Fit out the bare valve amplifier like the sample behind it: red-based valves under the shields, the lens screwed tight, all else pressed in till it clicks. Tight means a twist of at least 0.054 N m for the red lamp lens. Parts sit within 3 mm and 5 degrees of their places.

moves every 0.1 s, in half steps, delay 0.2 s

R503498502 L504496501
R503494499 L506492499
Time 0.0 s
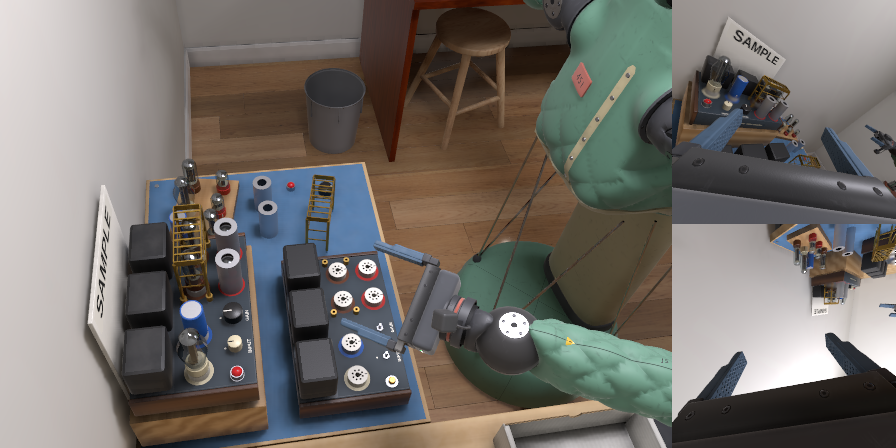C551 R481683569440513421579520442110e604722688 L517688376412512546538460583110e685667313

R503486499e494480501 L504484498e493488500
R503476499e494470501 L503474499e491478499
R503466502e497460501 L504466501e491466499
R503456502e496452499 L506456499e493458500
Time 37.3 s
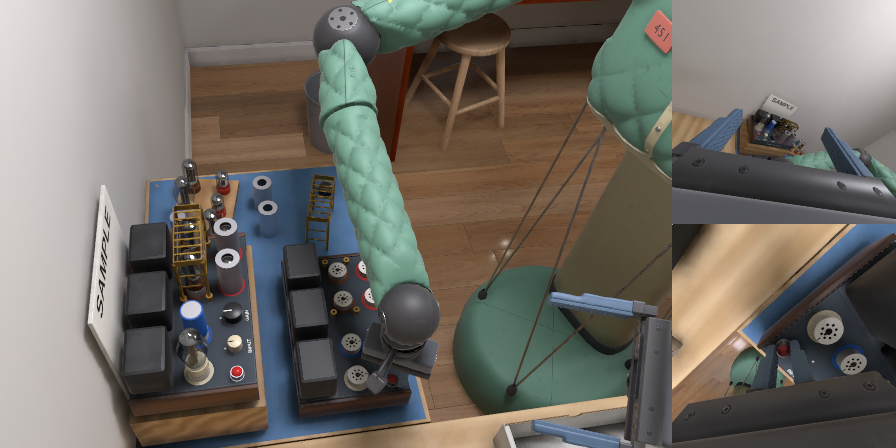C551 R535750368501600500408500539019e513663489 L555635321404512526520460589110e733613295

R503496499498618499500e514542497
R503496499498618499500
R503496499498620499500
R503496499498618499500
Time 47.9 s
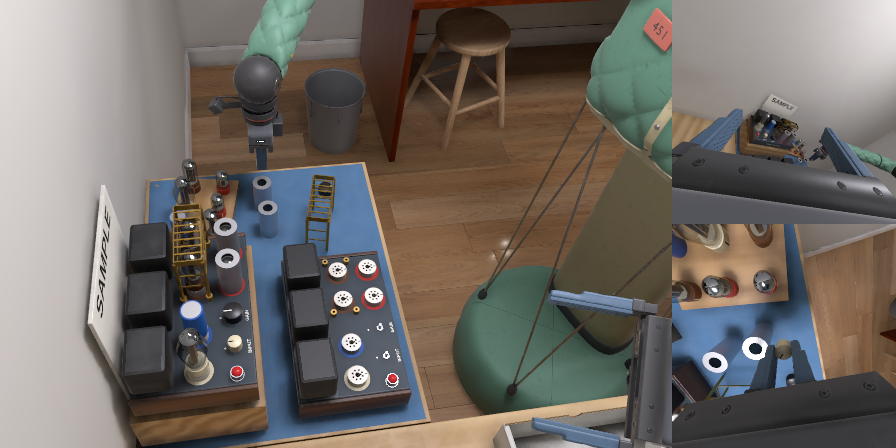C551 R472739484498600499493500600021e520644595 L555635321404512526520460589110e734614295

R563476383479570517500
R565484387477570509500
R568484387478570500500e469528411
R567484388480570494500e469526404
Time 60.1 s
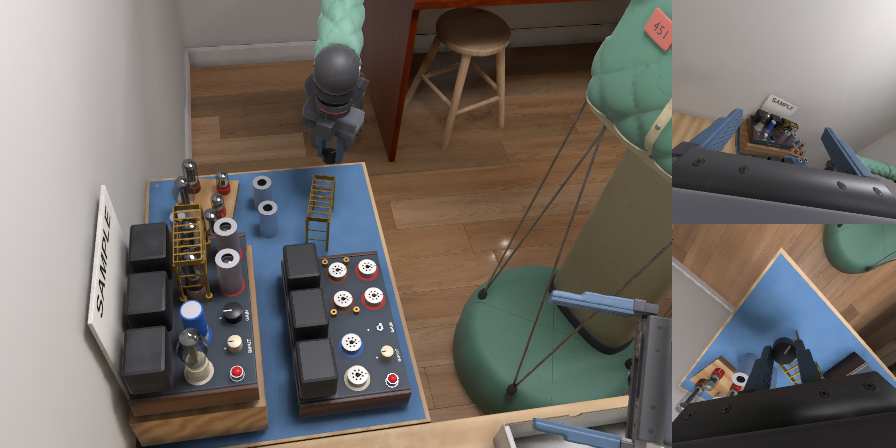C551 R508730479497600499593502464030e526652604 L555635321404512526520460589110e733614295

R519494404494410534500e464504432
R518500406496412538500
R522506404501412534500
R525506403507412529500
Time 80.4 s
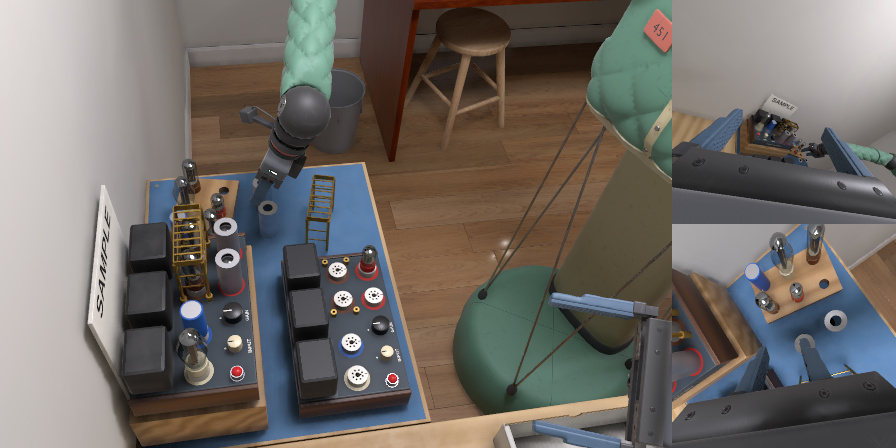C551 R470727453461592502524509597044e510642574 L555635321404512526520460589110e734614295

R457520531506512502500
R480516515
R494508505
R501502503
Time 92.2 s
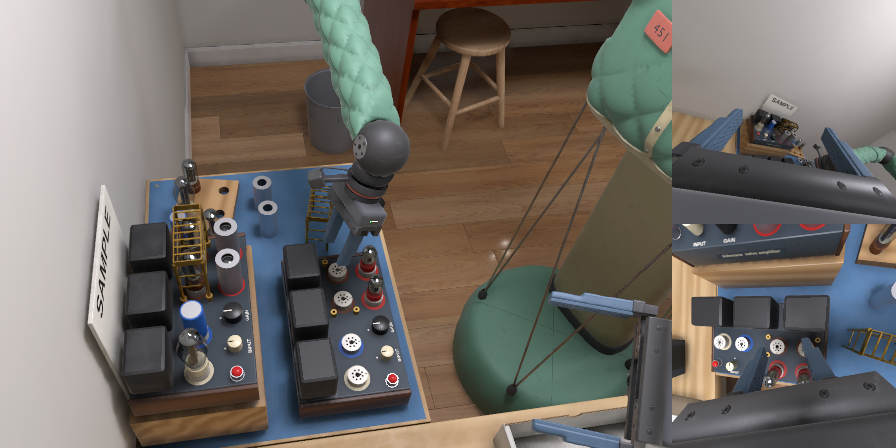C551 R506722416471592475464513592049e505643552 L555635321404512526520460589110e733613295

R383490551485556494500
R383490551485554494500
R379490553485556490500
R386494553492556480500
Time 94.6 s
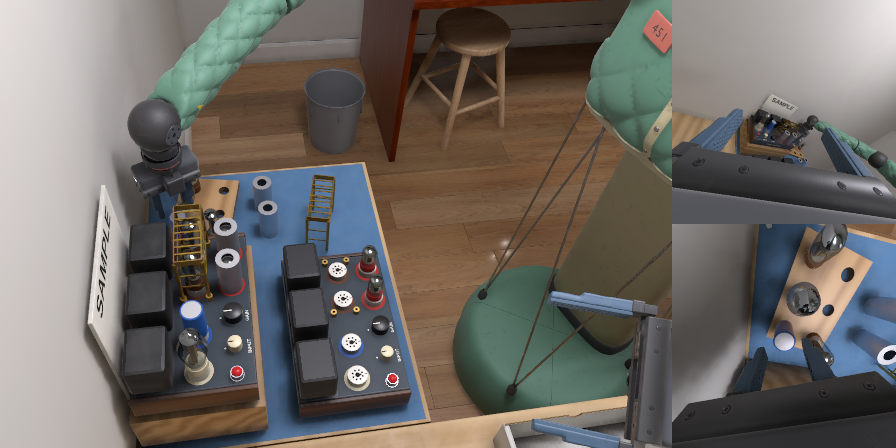C551 R432740449500600500584500555049e506655549 L555635321404512526520460589110e734614295

R501540503
R501522503
R502510501
hold
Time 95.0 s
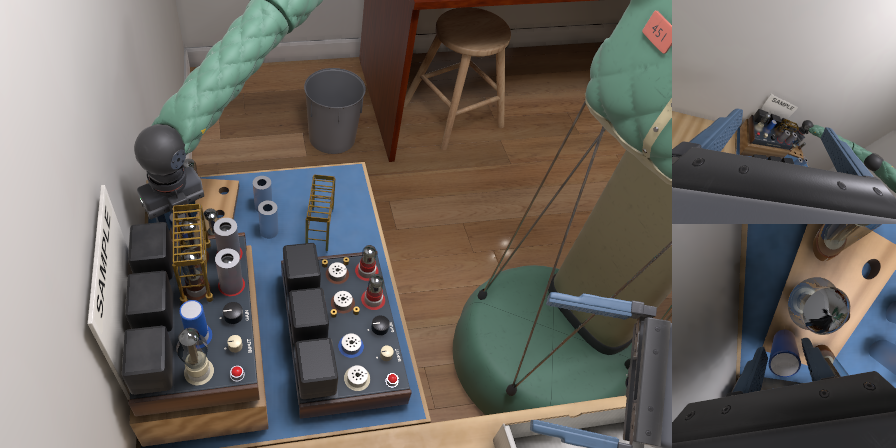C551 R432753449500600500584500555049e507661546 L555635321404512526520460589110e734614295

hold
R501496503500500500475
hold
hold
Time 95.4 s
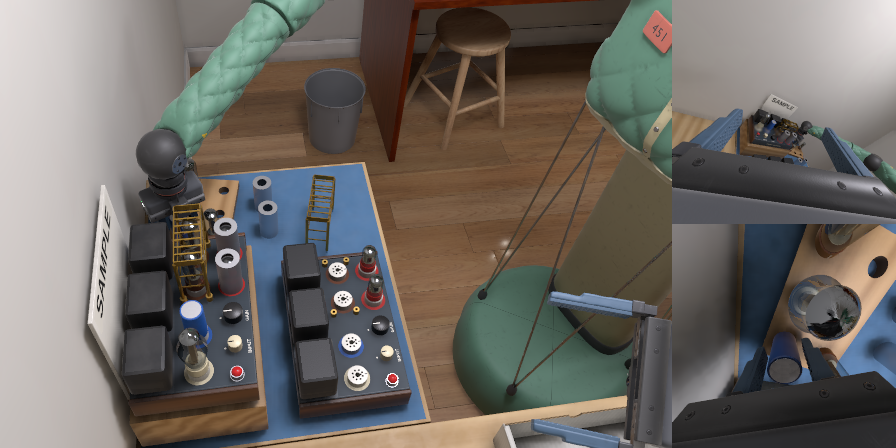C551 R432755449500600500584500555049e507662546 L555635321404512526520460589110e734614295

hold
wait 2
R502486504
R502474504
R501456503
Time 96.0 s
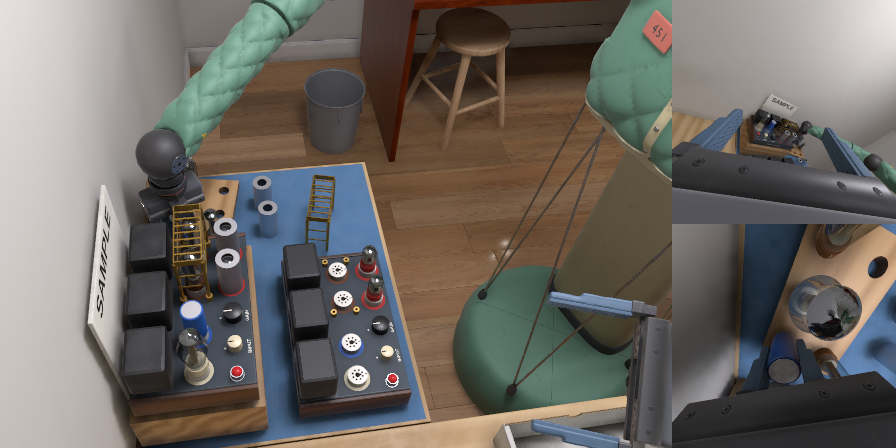C551 R432755449500600500584500555034e507662546 L555635321404512526520460589110e734614295

R502440501
R503412502e492462497
R508388503e492450504
R522374496500498500500e493446507
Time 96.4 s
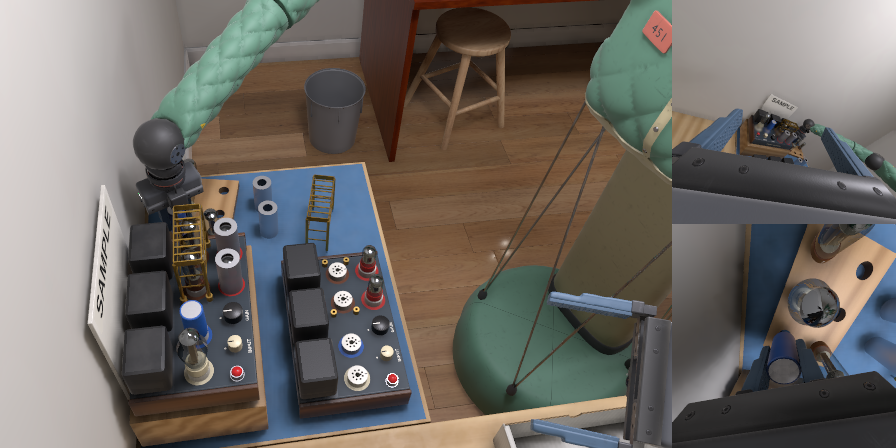C551 R432747449500600500584500555034e507658548 L555635321404512526520460589110e734614295

R545382487500496500500
R573406475500492500500
R599436466498490499500
R616470461499488497500
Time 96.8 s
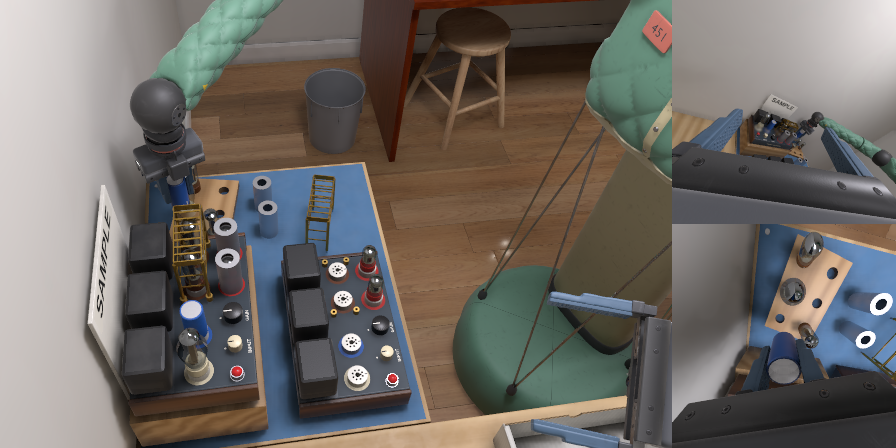C551 R437723447499600500583501556034e506646554 L555635321404512526520460589110e734614295

R622492460501486498500
R624506456501486498500
R628508454500486500500
R624508456498486499500
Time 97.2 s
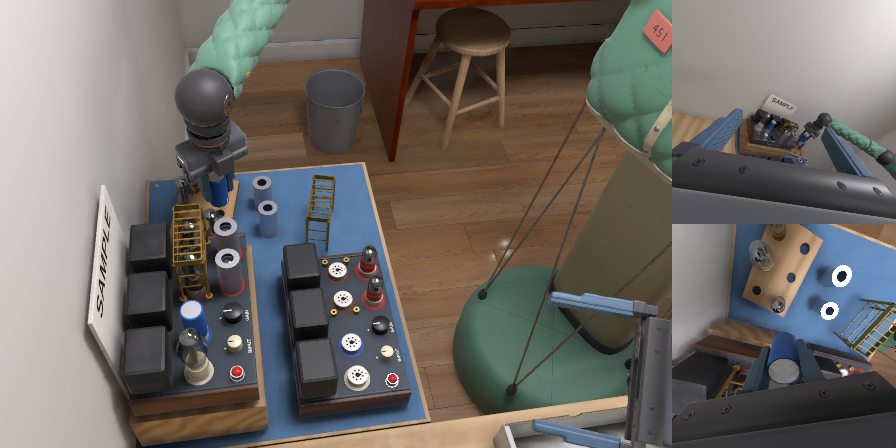C551 R459715439499600500578501563034e506643557 L555635321404512526520460589110e734614295

R624510454498486499500e494508462
R621512447499484497500e493510447
R616512436501482498500
R602514422500480500500
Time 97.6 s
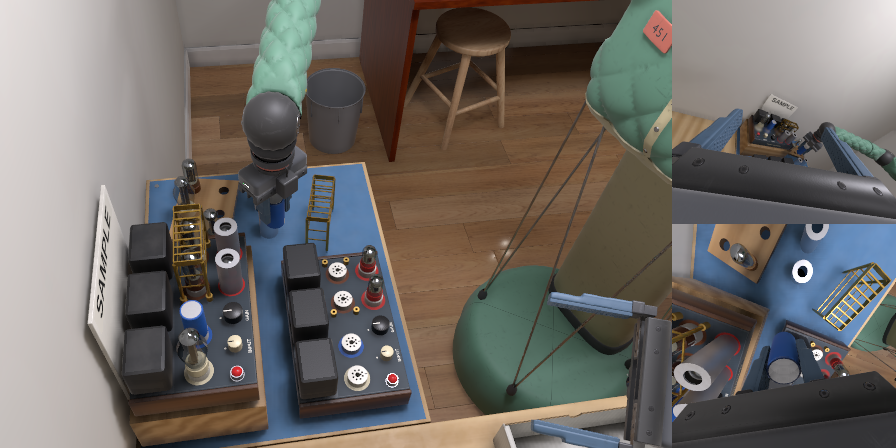C551 R486717429499600499571501570034e505645554 L555635321404512526520460589110e734614295

R588516407500478500500
R571518393500476500500
R555518385498474499500
R538522391498474499500
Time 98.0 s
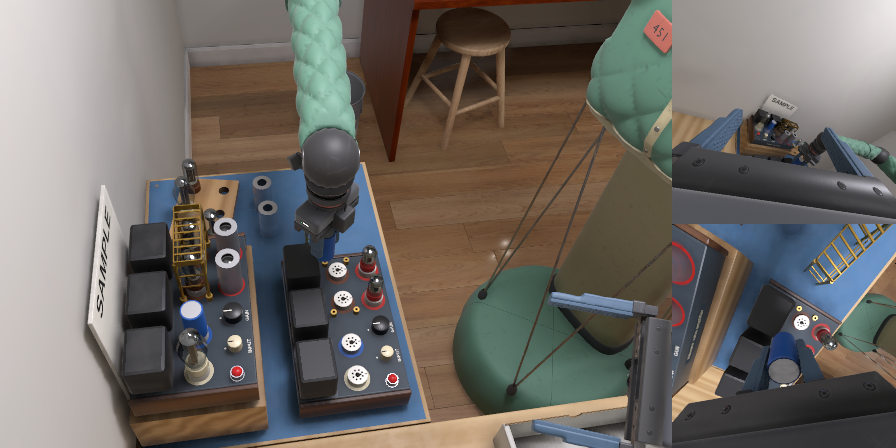C551 R507720413499600500560500580034e504648538 L555635321404512526520460589110e733614295

R529526404497478501500
R521534434499486502500
R512536465499492502500
R503526488
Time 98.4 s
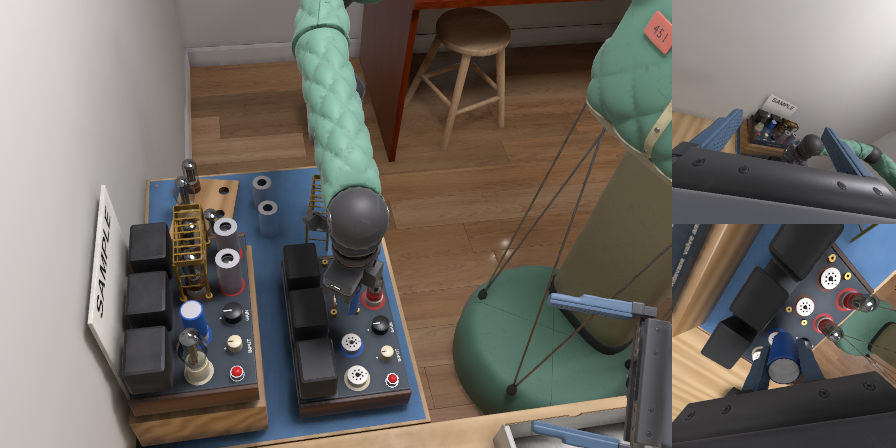C551 R516726389500600500545500589034e505652515 L555635321404512526520459589110e733613295

R501512498
hold
hold
hold
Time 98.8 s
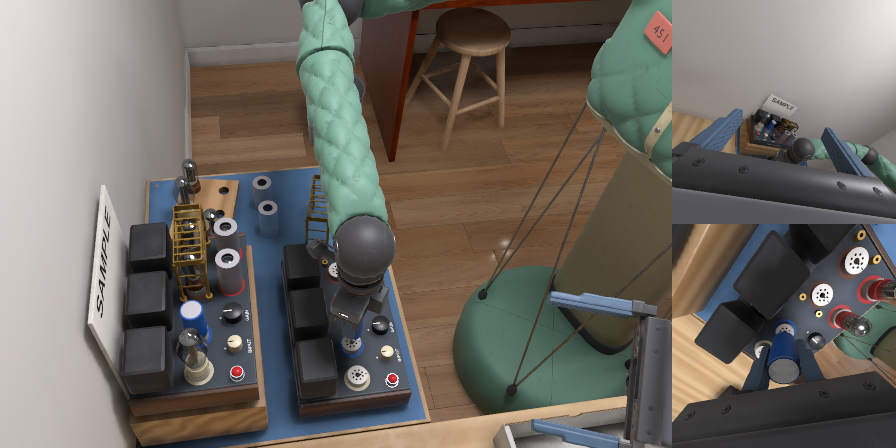C551 R517732384499600500542501591034e507655509 L555635321404512526520460589110e733613295

hold
hold
R501496503500498500500
hold
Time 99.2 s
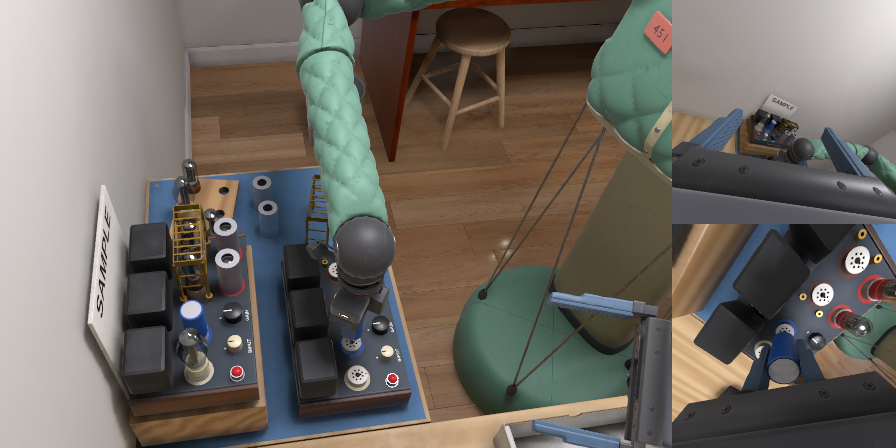C551 R518732384499600500542501591034e507655509 L555635321404512526520460589110e733613295

R501496503500500500500
R502500504
R502510504
R503522507501498498500
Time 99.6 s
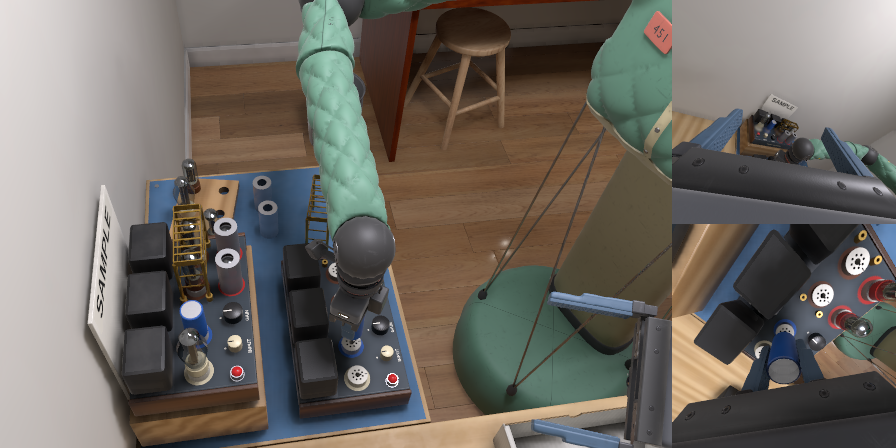C551 R517732384500600500542500591034e507655509 L555635321404512526520460589110e733613295

R501526506
R502524504
R501516503e505508486
R501510503
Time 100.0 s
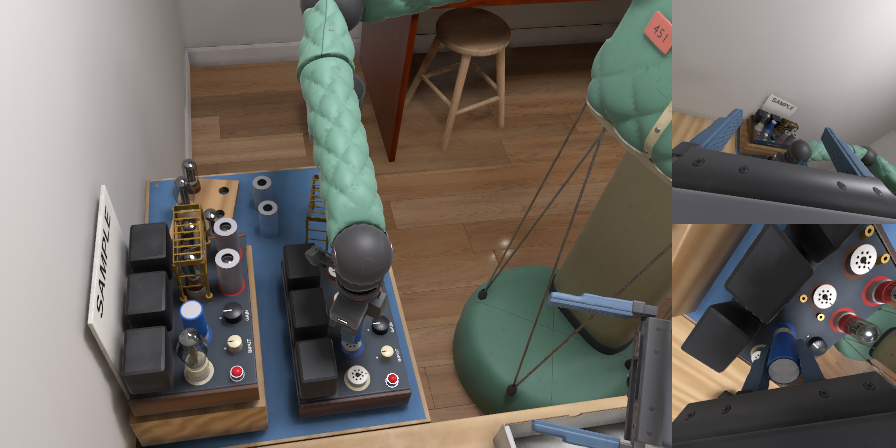C551 R518737385500600501541499591034e507658509 L555635321404512526520460589110e733613295

R501504503
R503508502
hold
R502510501
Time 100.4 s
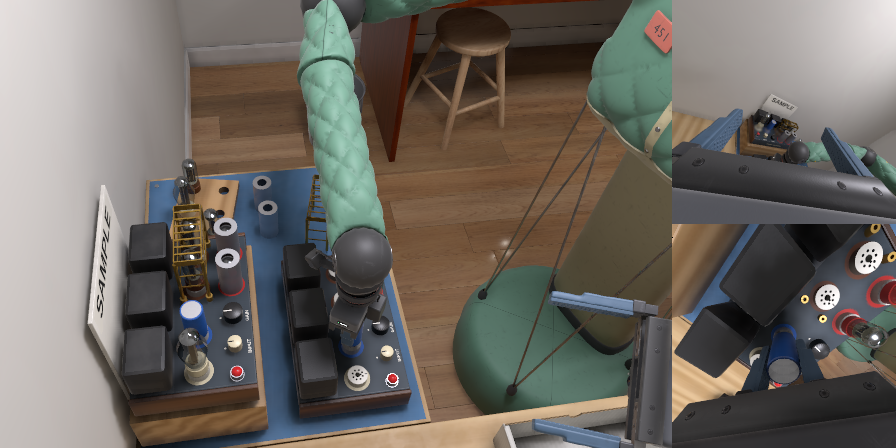C551 R518739385500600500541500591034e507658509 L555635321404512526520460589110e733613295

hold
hold
R503506502
R503502502
hold
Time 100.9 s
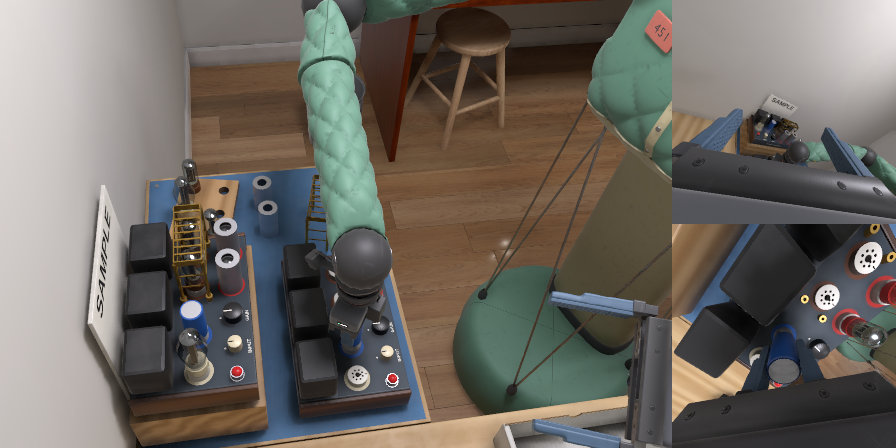C551 R518739385500600501541499591034e508658508 L555635321404512526520460589110e733613295

R504500501
hold
R504502501
R503502502
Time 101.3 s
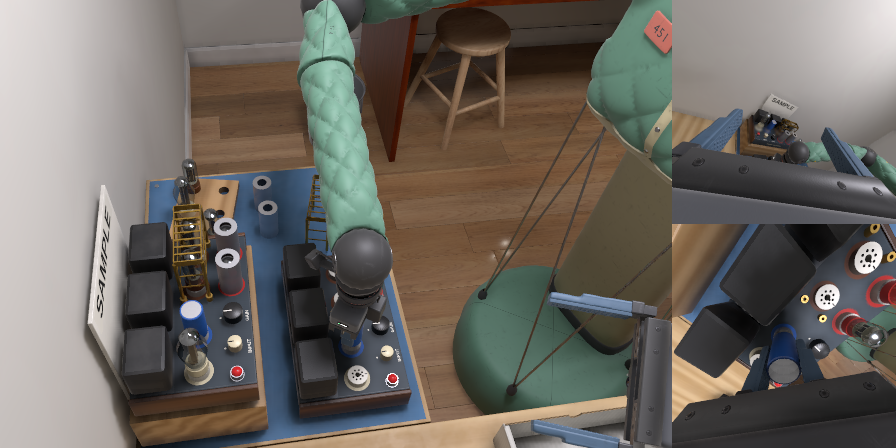C551 R518739384500600501541499591034e507658508 L555635321404512526520460589110e733613295

R503504502
hold
hold
hold
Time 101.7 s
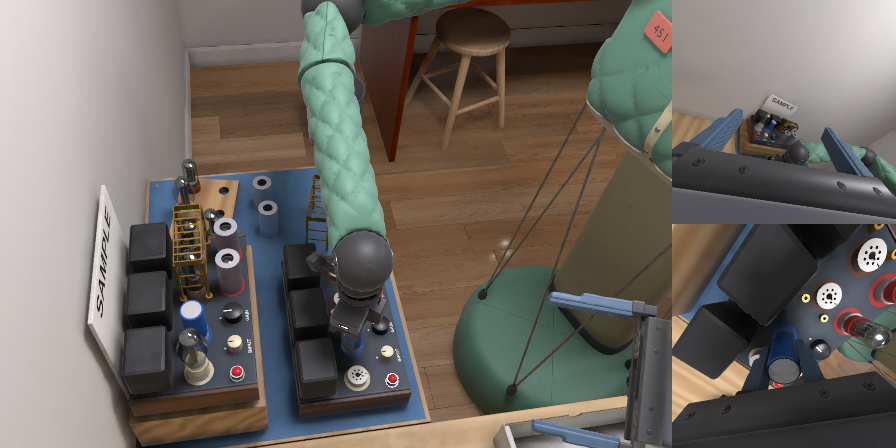C551 R518741384500600500541500591034e508658508 L555635321404512526520460589110e733613295

R502502504
R502508504
R501510503
R501510503
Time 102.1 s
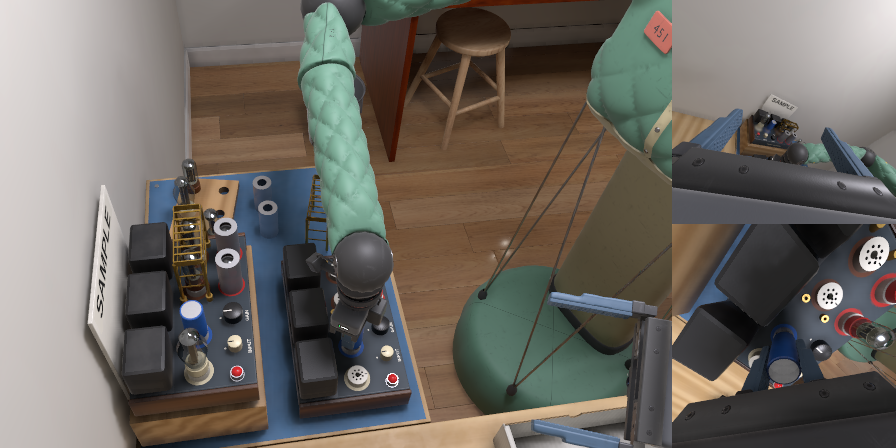C551 R518741384500600500541500591034e508659508 L555635321404512526520460589110e733613295

R501512503
R501518503
R501522503
R501528503
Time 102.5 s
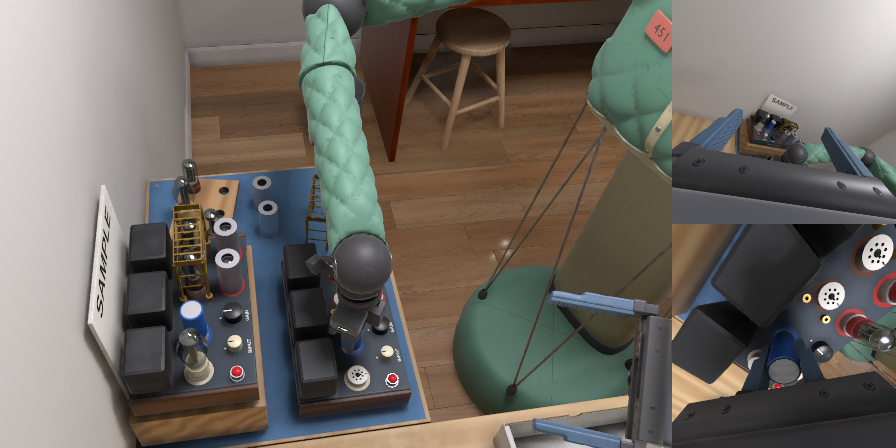C551 R518742384500600500541500591034e508660508 L555635321404511526520460589110e733613295

hold
hold
R502516504
R502506504
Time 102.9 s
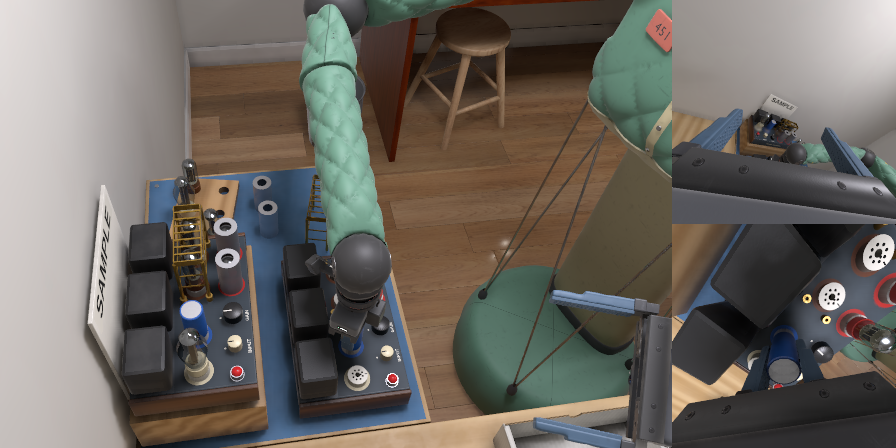C551 R518742384500600500541500591034e508660508 L555635321404512526520460589110e733613295

R503500502
R503496502
hold
R502494501
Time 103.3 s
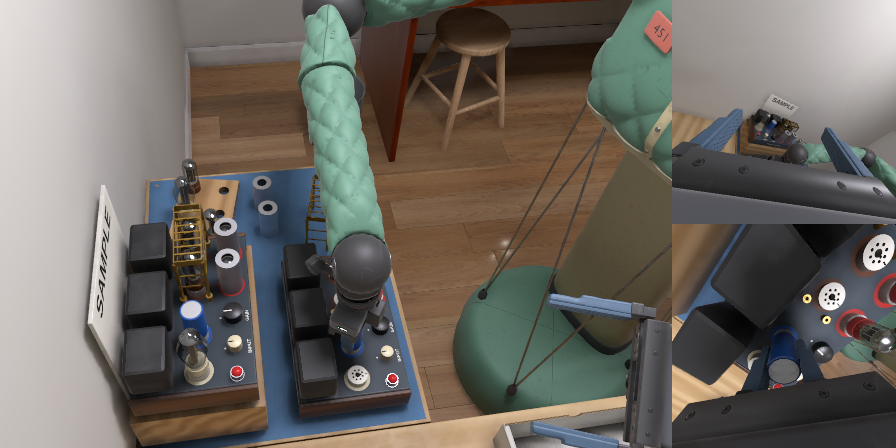C551 R518742384500600500541500591034e508660508 L555635321404512526520459589110e733613295

hold
hold
R502494501500500500512
hold
hold
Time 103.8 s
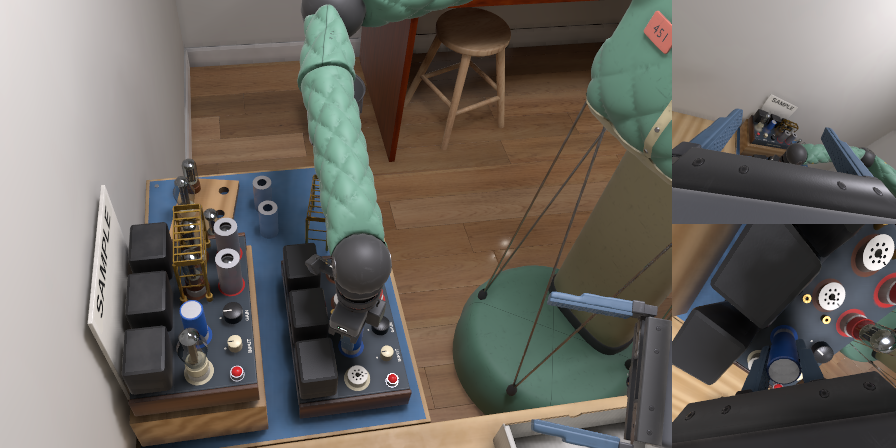C551 R518742384500600500541500591034e508660508 L555635321404512526520460589110e733613295

R502496504
hold
hold
hold
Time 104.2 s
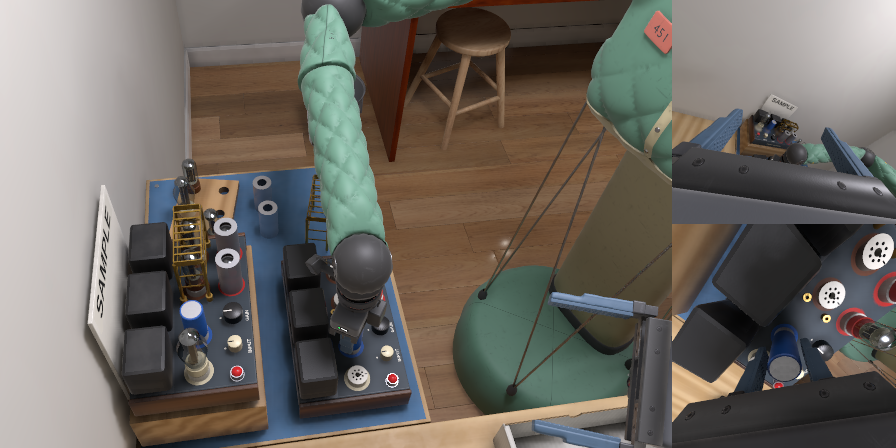C551 R518742384500600500541500591046e508660508 L555635321404512526520460589110e733613295

hold
R501484503
R501466503
R499442504499498502500
R494426508499496502500
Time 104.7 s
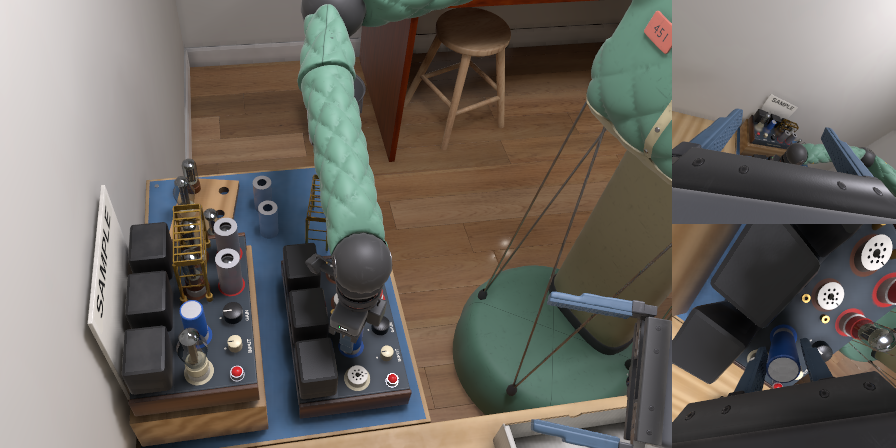C551 R518741384501600500541500591046e508659508 L555635321404512526520460589110e733613295

R474424528497492508500
R449440553491484516500
R423456573481476528500
R408472585475472536500
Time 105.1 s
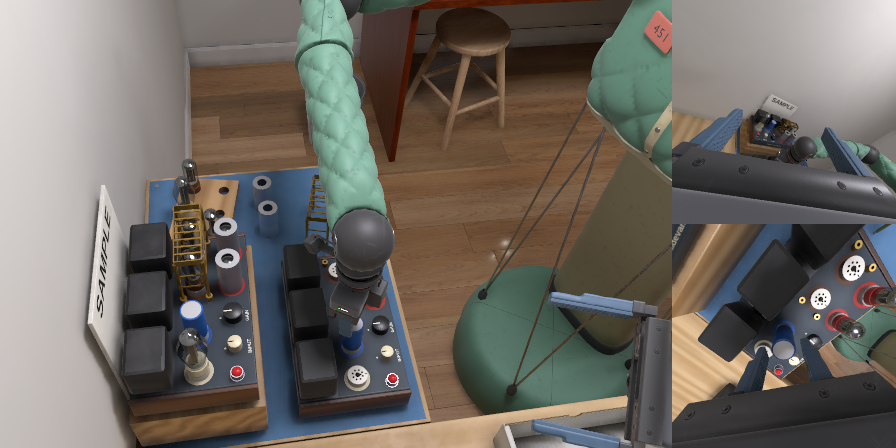C551 R516728386498600499538502592046e506652512 L555635321404511526520460589110e733613295

R405484590477472537500
R404492592482470536500
R410498589496472527500e507484589
R411498594508474520500e507476578
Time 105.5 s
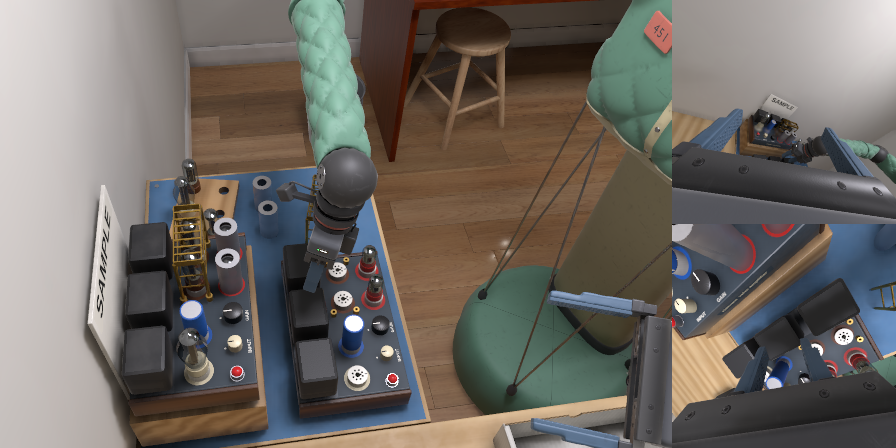C551 R497722403476595482517523596046e504646538 L555635321404512526520460589110e733613295

R409498598518474512500e507472561
R413502598523476509500e507478546
R410502600524476511500e508480542
R413508598521476512500e509488540
